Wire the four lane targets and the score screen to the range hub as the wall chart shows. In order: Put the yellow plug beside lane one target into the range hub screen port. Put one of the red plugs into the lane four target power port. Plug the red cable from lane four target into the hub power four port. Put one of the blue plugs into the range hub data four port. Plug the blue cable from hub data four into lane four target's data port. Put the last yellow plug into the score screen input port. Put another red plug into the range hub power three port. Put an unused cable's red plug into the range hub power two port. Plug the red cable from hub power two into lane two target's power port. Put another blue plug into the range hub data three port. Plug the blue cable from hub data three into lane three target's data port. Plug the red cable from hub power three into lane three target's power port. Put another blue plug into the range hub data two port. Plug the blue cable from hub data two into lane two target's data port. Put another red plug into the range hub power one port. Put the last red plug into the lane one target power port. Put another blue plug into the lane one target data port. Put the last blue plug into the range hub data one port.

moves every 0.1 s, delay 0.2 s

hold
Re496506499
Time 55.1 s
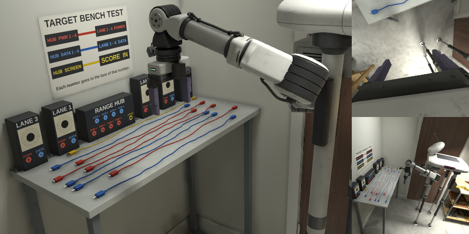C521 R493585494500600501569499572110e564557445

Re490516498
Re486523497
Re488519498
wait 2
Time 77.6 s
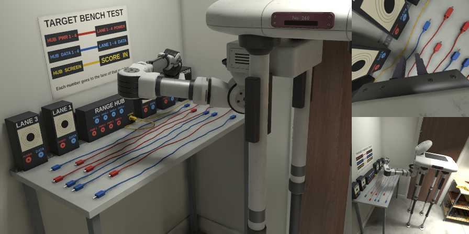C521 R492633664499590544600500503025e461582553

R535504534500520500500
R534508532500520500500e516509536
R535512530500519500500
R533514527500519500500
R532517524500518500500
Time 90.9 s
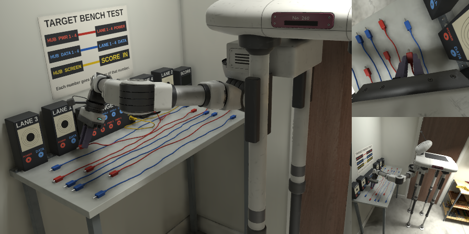C521 R411637559464590475442500582015e471575492

R524495531500521500500e500495502
R526499532500521499500e498499504
R527500532500520499500e497500506
R527501532500520500500e497500506
R527500532500520500500e496501508
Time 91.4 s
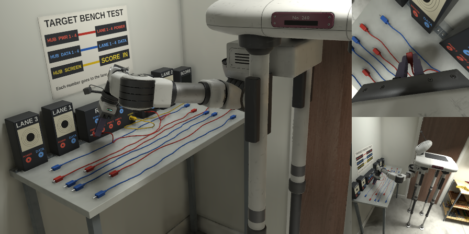C521 R422633574457590489475500597015e471572493

R527500532500521500500e496500508
R527500532500521499500
R527501532500521500500
R525501533500520500500
R522503532501520500500e495502513
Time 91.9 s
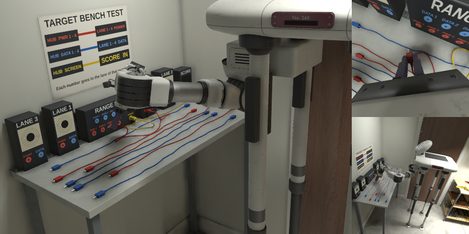C521 R435633590456590504510500599015e469572497

R517506532501520499500e494505514
R511510531500521500500e493510514
R504514530500520500500e493512515
R499517528500519500500
R495516524500515500500
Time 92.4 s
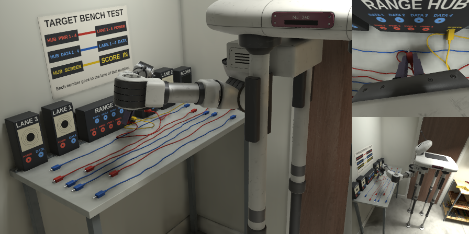C521 R443636607460590519544500590015e465575504

R495514519500513500500
R495510513501509500500
R496506508501506500500
R498503504
hold
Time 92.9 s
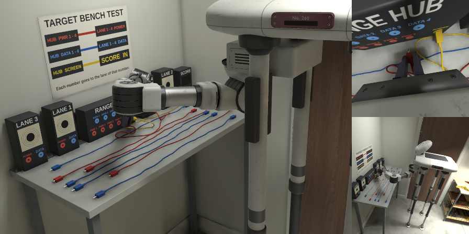C521 R441643616466590528563500577015e463581509

R500500500
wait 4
R496500507500500501500
R492500513
R491500514501500501500
R492500510501500501500
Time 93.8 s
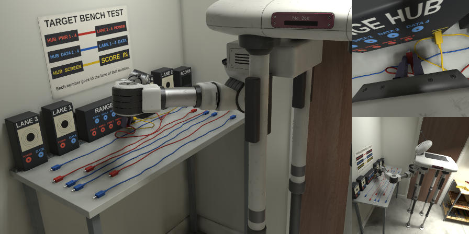C521 R440644618466590529564500577015e462582510

R493500507e499497507
R492500507501500501500e499498507
R491500508
R490500509
hold
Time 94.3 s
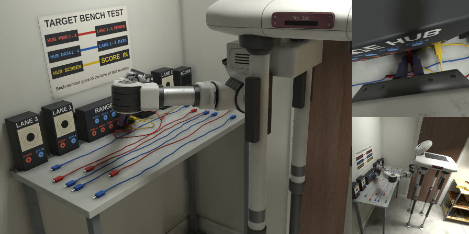C521 R436644622465589529564500577015e461582515

hold
R498500502
R500500499
R501500499501500501500
hold
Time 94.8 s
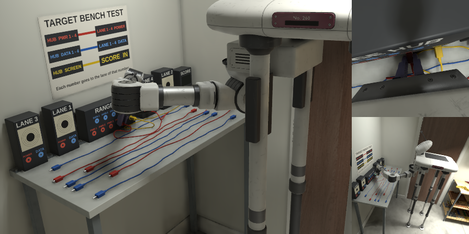C521 R435644623466589529564500577015e461582516

hold
R500500500500500500510
hold
hold
hold
hold
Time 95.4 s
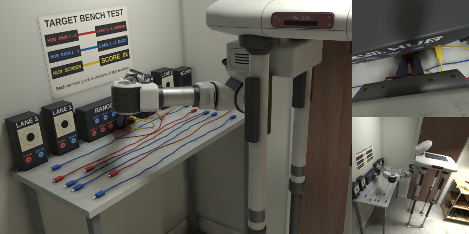C521 R435644623465589529564500577020e461583516

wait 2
R502491495500497500500
R504482487500493500500
R507477476500487500500e505483486
R508480467500483500500e507481482
R504484462500480500500e508483480
